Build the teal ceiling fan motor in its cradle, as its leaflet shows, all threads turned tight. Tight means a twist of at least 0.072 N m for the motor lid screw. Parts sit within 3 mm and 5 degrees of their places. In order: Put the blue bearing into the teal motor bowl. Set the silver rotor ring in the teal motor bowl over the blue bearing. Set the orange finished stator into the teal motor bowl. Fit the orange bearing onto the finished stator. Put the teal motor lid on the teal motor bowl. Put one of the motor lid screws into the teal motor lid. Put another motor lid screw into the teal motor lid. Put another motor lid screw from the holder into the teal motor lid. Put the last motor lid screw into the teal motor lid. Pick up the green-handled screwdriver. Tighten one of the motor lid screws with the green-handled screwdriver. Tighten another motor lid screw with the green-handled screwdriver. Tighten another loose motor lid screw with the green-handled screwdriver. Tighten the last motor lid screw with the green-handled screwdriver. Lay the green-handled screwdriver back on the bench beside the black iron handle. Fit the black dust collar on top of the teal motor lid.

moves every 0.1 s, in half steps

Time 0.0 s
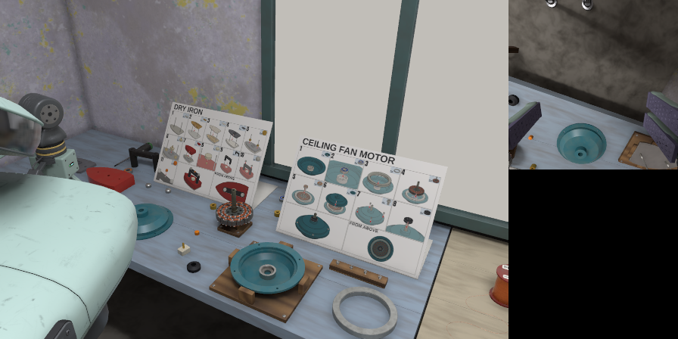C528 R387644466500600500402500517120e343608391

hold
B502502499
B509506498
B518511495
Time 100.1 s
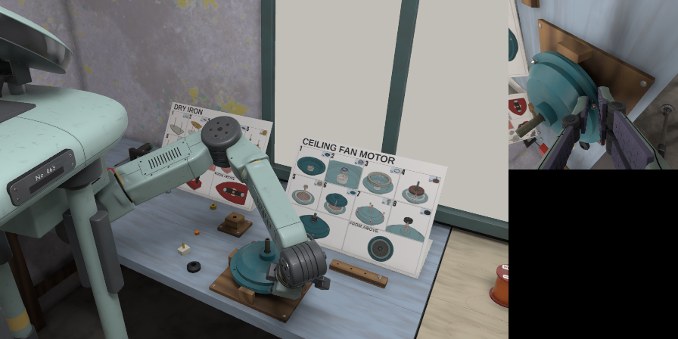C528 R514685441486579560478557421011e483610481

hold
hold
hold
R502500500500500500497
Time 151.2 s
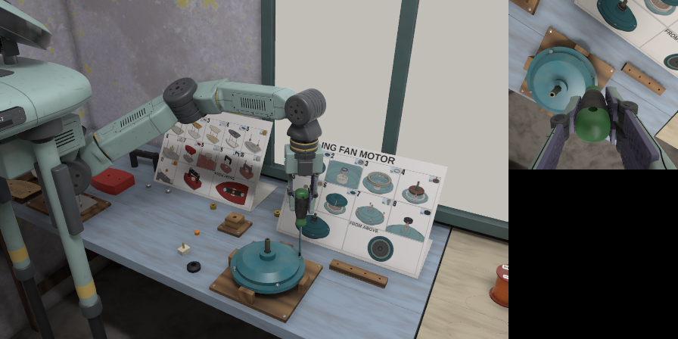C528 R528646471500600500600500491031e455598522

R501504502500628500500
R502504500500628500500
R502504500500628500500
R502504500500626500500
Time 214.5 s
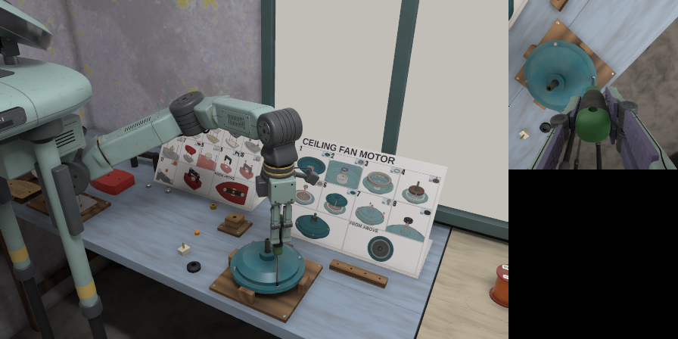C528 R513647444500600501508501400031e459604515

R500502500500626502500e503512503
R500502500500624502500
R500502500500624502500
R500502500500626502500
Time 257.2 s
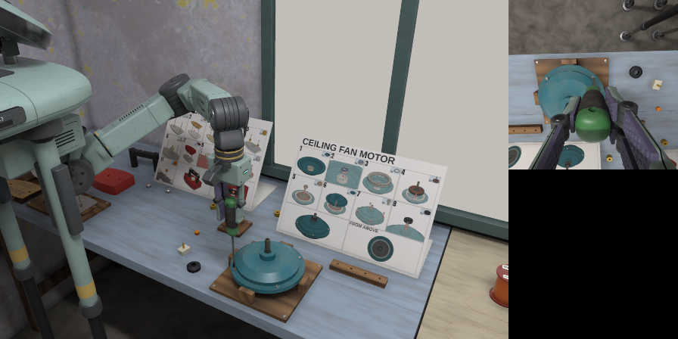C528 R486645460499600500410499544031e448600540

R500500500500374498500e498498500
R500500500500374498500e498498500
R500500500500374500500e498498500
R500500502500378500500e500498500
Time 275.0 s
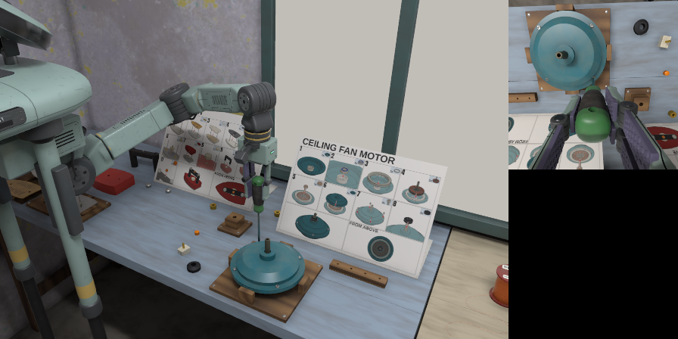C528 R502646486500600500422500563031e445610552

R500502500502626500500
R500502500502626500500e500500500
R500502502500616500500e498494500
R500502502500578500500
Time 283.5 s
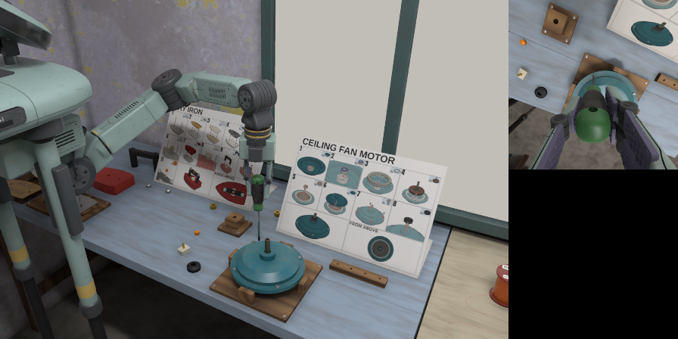C528 R502645486500600500600500496031e441599551

R500512500500476500500e500502502
R500510500500542500500e509524506
R500506500500594500500e513534507
R500502500500618500500
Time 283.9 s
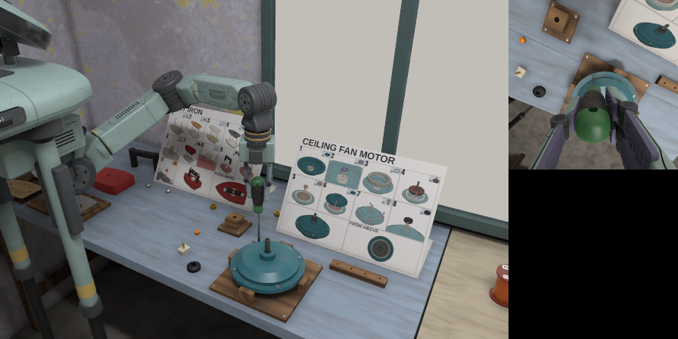C528 R502647487500600500598500479031e442601552

R500502500500626500500e509524504
R501502502500626500500
R502502500500624500500
R502502500500626500500
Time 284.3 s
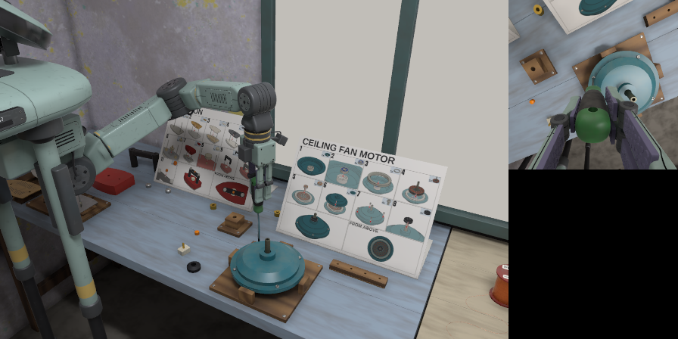C528 R502647487500600500546500411031e444607552

R500502500500624500500
R500502500500626500500e500504502
R500502500500626500500
R502502500500624502500e500502500
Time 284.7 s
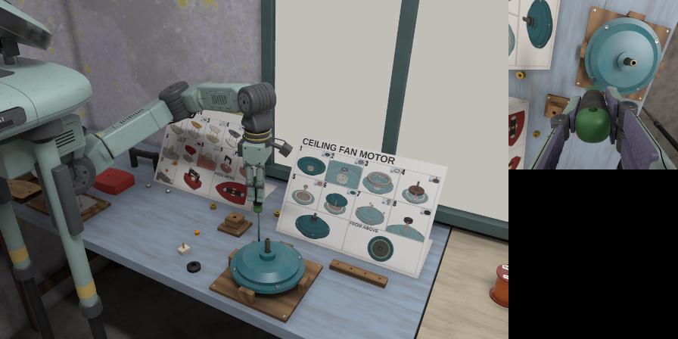C528 R502647487500600500461500408031e445609552

R502502500500622502500e500498498
R500502500500624500500
R500502500500624500500e498496501
R500502500500624500500
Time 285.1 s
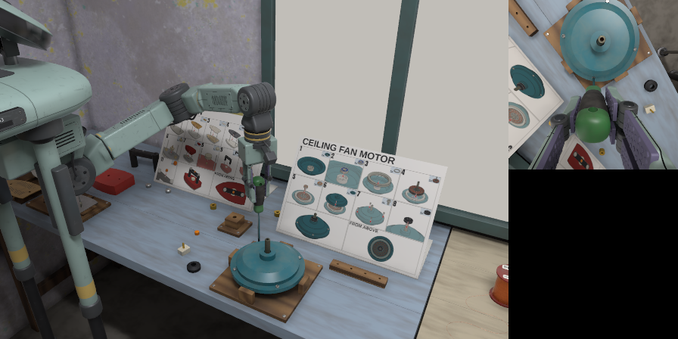C528 R502647487500600500405500470031e445609552

R500502500502626500500
R500502498502628500500e500498498
R500502500502624500500
R500502500500624500500e498494500
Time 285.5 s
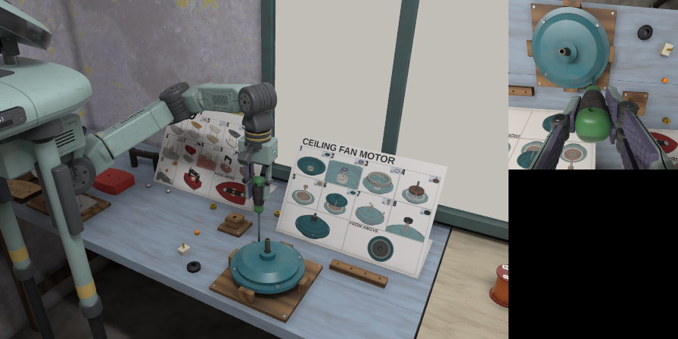C528 R502647486500600500416500555031e445609552

R500502500500624500500e498494500
R500502500500624500500
R500502500502618500500e498494500
R500502500502576500500
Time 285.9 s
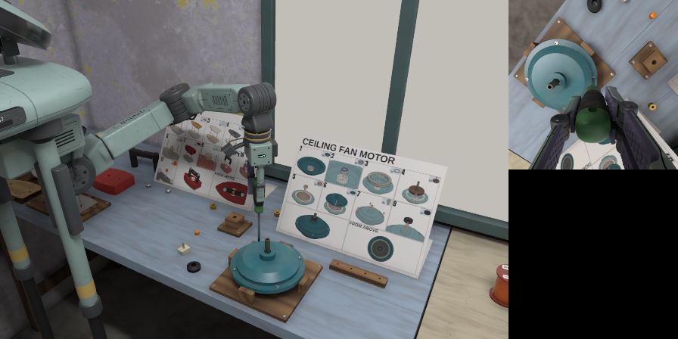C528 R502647486500600500487500599031e445609552

R500502500500530500500e494488500
hold
hold
R500494500
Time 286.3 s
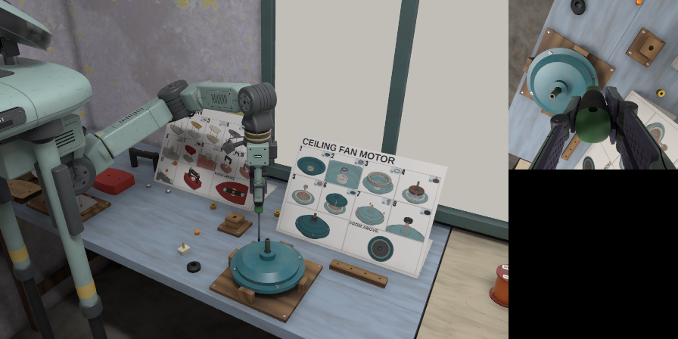C528 R502647486500600500501500600031e444607552

R500488500500492500500
R500488500500452500500
R500494500500406500500
R500498500502382500500
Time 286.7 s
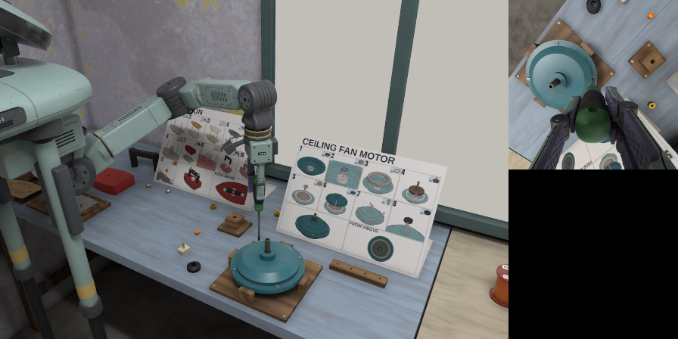C528 R502645486500600500468500595031e443604552

R500500500500378500500
R500500500500376498500e488476497
R502498500500378498500e496490499
R500498500500374500500e500500500
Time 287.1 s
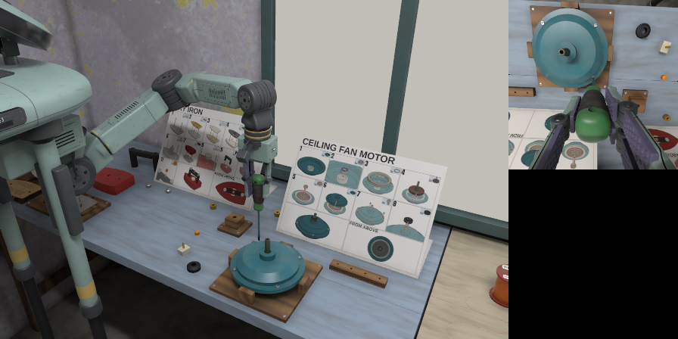C528 R502645487500600501407500538031e441600551

R500500500498374500500e502502500
R500500500500374500500e496496501
R500500502500374500500e500500500
R500500500500376500500e498498500
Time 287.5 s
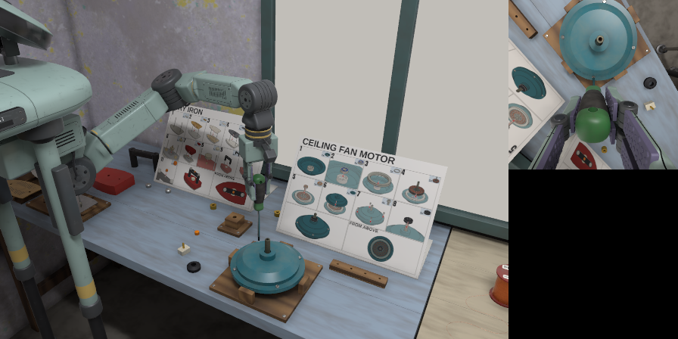C528 R502645487500600500412500453031e441599551

R500500500500376498500e501506502
R500498500500376500500
R498498500500376500500e502502500
R500500502500374500500e498496500
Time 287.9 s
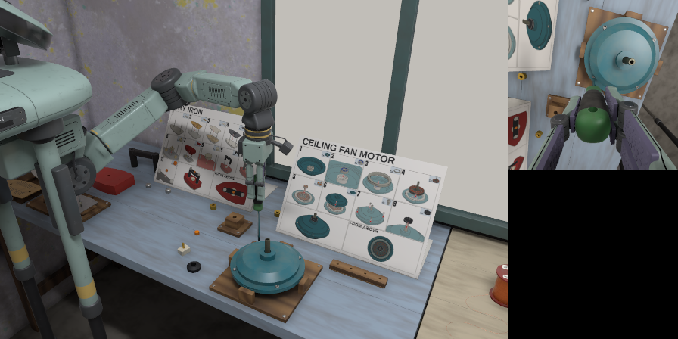C528 R502645487500600500479500402031e441599551

R500500500500374500500e503510503
R500500500500374500500e498498500
R498500500500376500500e501506502
R498500500500376500500e498496500
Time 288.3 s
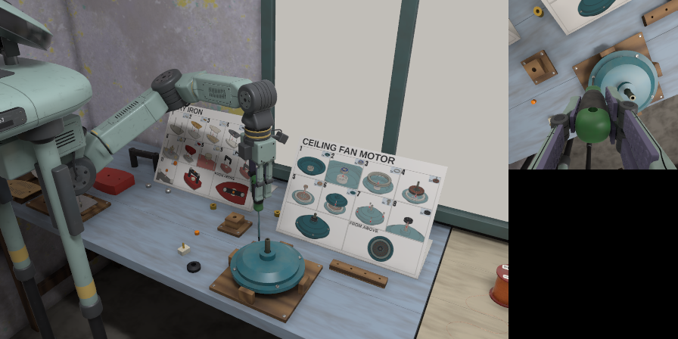C528 R502645487500600500563500422031e441600551

R500498500500376500500e500500500
R500500500500376500500e500496498
R500500500500384500500
R500508500500422500500
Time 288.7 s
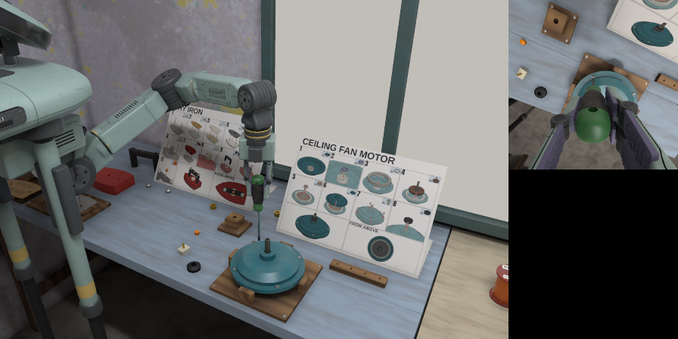C528 R502645487500600500600500497031e440598551

R500512500500476500500
R500510500500544500500
R500504500500594500500e515534506
R500502500500618500500
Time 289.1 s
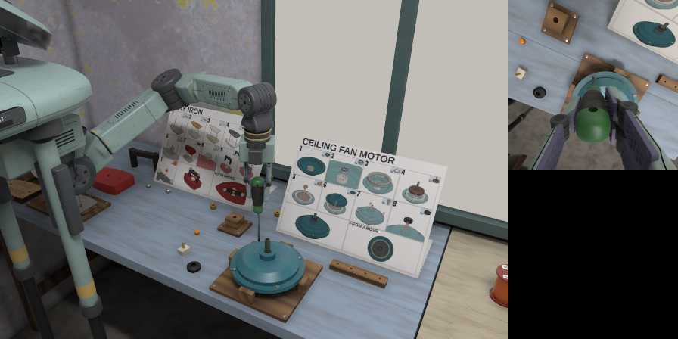C528 R502647486500600500598500478031e441601551

R500502500500622500500
R501502502500626500500e509524504
R502502500500624500500
R502502500500624500500
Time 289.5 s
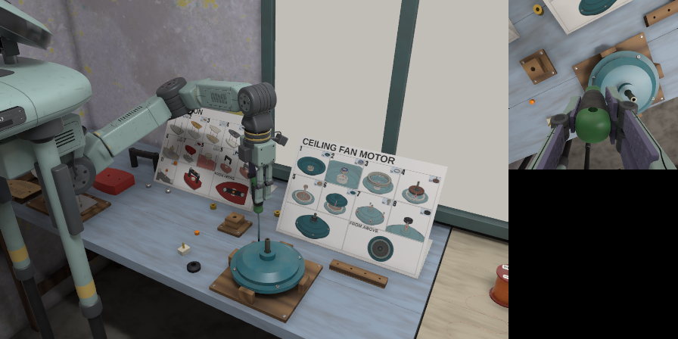C528 R502647487500600500546500411031e444606552

R500502500500624500500
R500502500500626500500e504510499
R500502500500624500500e500502500
R500502500500622500500
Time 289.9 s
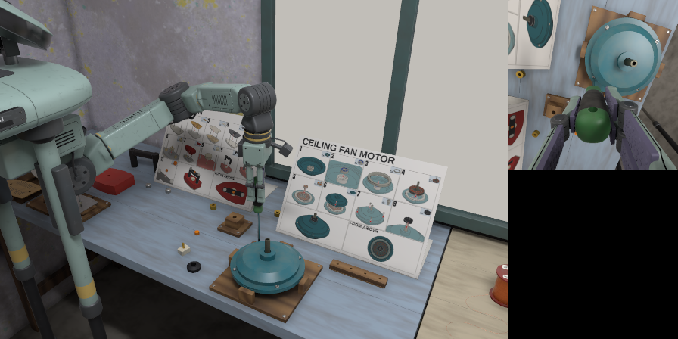C528 R502647487500600500462500407031e445609552

R502502500500626500500e500496498
R502502500500628502500
R500502500500624500500e498494500
R500502500500624500500e498496500
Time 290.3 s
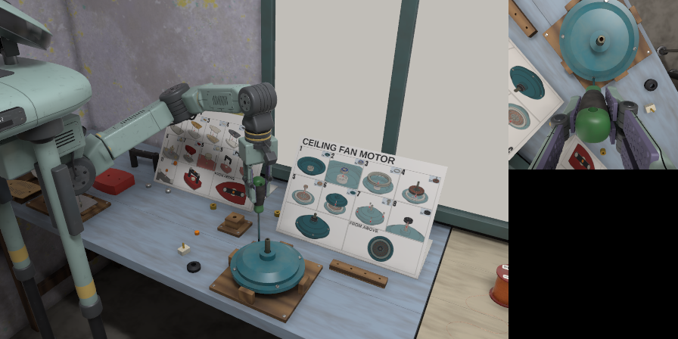C528 R502647487500600500404500471031e445609552

R500502500500624500500
R500502498502624500500e503500497
R500502498502624500500e500496498
R500502500500624500500
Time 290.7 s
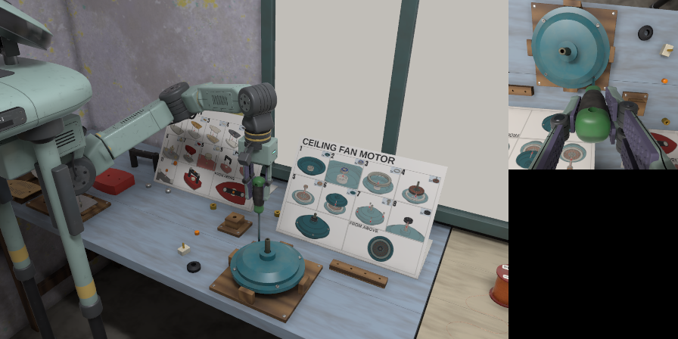C528 R502647486500600500416500554031e445609552

R500502500500626500500e498498501
R500502500500626500500
R500502500500618500500
R500502500500578500500
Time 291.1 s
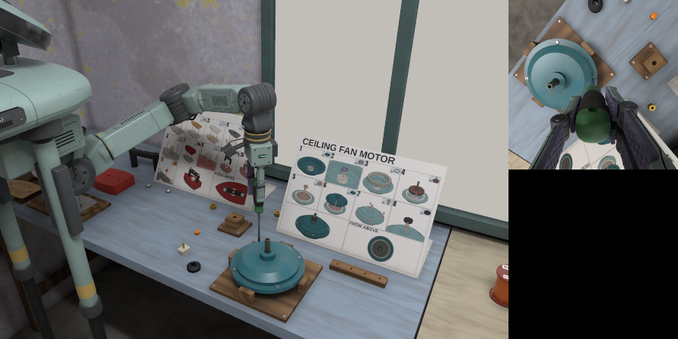C528 R502647486500600500486500599031e445611552

hold
hold
hold
R500494500500500500500
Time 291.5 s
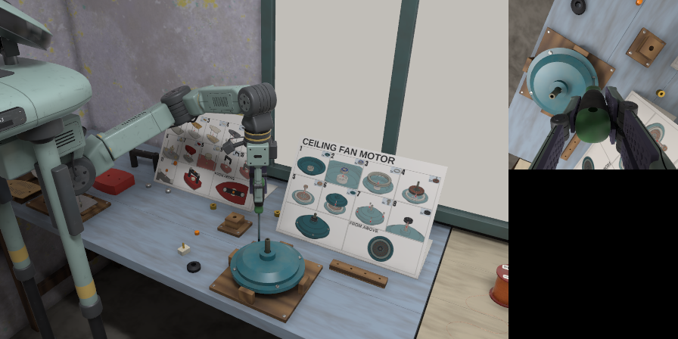C528 R502647486500600500500500600031e446612552

R500488500500492500500
R500488500500452500500
R500494498500406500500
R500498500500382500500
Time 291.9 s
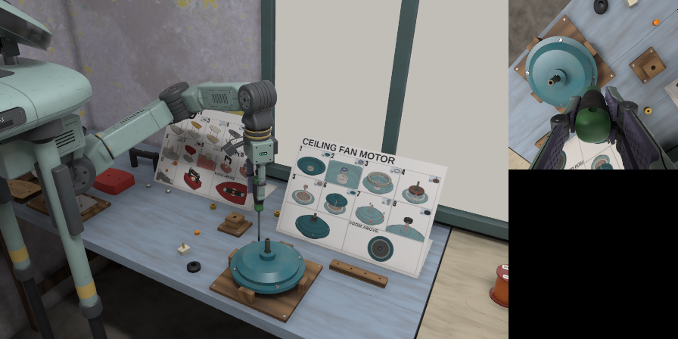C528 R502645486500600500458500591031e445609552

R500500500500376500500
R500500500500376500500
R502500500500376500500
R501498502500376500500
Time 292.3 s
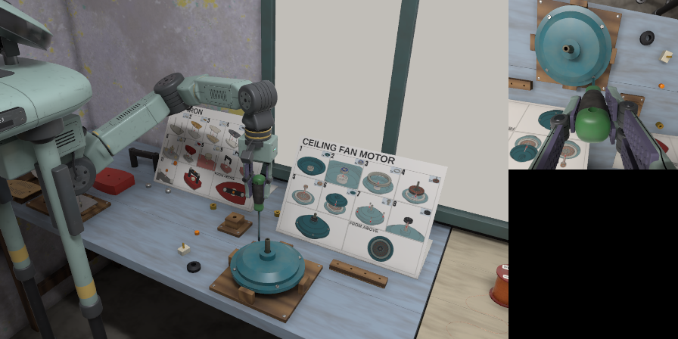C528 R502645486500600500404500526031e442602551

R500498502500376500500e492484498
R500498502500376500500e496492499
R500500500500374498500e502504500
R500500500500374498500
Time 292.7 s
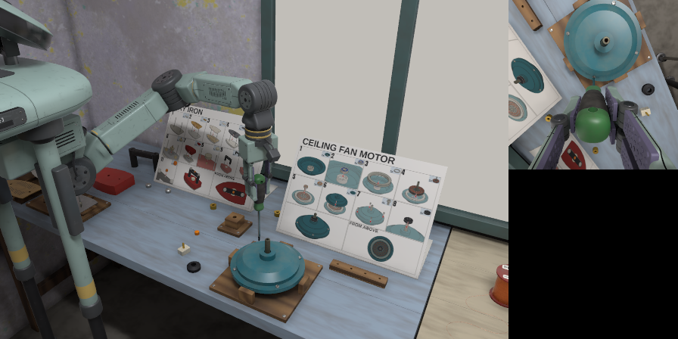C528 R502645487500600500418500443031e441600551

R498500500500376500500e502502500
R498498500500376500500e500498500
R500500500500378500500e504508501
R500500500500374500500e498498500
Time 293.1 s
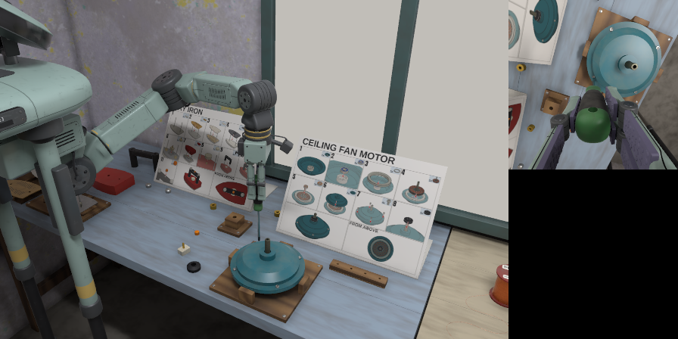C528 R502645487500600500491500400031e441600551

R500500500500376500500e500500500
R500500500500376500500e498496500
R498500500500376500500e501504502
R498498500500374500500e500500500
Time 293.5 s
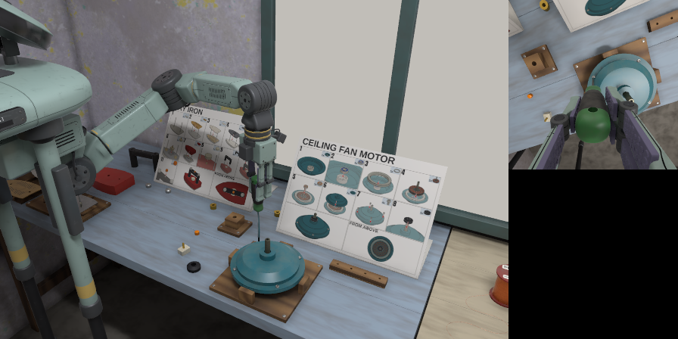C528 R502645487500600500571500430031e441600551

R500498500500374500500e502504500
R500500500500376500500e500500500
R500502500500384500500
R500508500500426500500
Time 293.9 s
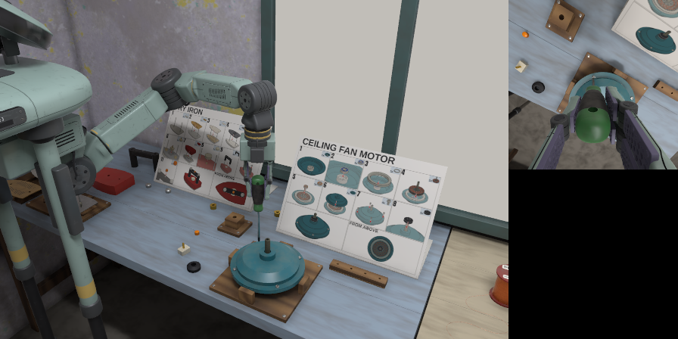C528 R502646487500600500600500504031e441599551

R500512500500478500500
R500510500500542500500
R500504500500592500500e513534507
R500502500500620500500
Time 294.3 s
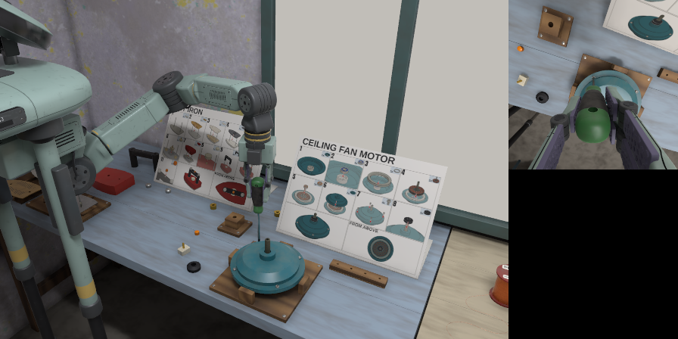C528 R502647486500600500595500469031e441601551

R500502502500624500500
R500502502500628500500e507522504
R502502500500626500500
R502502500500626500500
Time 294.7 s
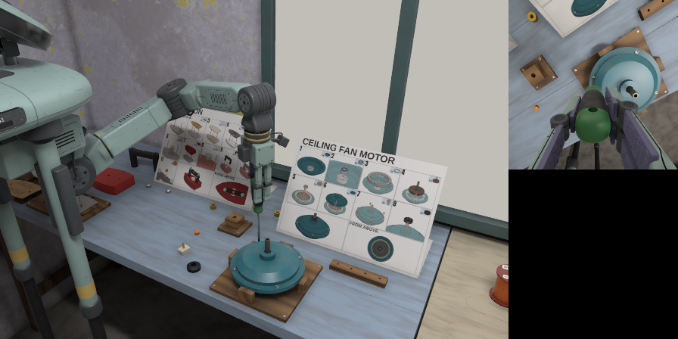C528 R502647487500600500537500407031e443606552

R502502500500624500500
R500502500500626500500e504508501
R500502500500626500500
R500502500500624500500e500498500
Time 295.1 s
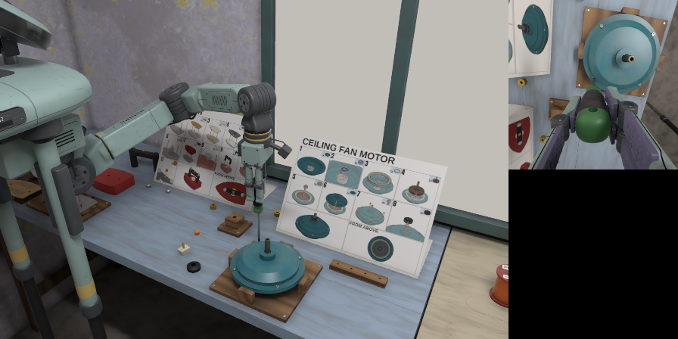C528 R502647487500600500452500413031e445609552

R502502500500626500500e499492498
R500502500500624500500
R500502498500626500500e502502499
R500502498502624500500e503500497
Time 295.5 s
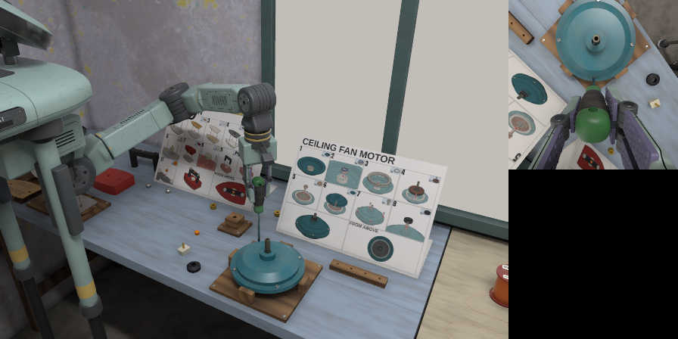C528 R502647487500600500402500481031e445609552

R500502498502626500500
R500502500500626500500e498496500
R500502500500624502500
R500502500500624500500e502506500
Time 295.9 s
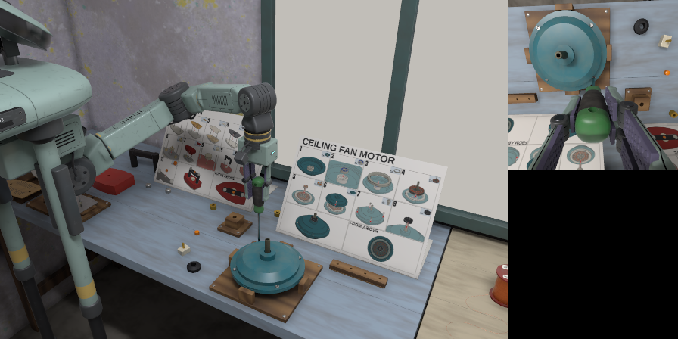C528 R502647486500600500422500563031e445609552

R500502500502624500500e500498498
R500502500500626500500
R500502500500618500500e500502502
R500502500500576500500
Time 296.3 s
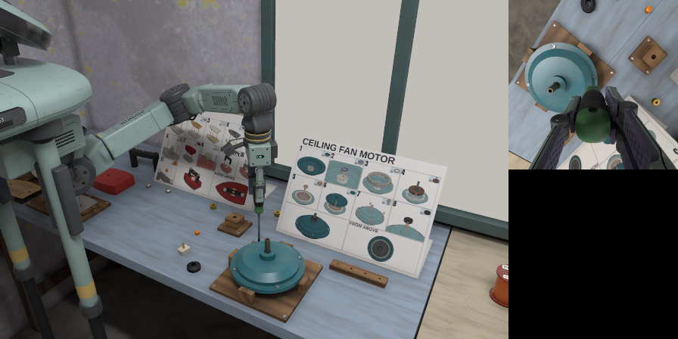C528 R502647486500600500495500600031e445610552

R500502500500532500500
hold
hold
R500494500
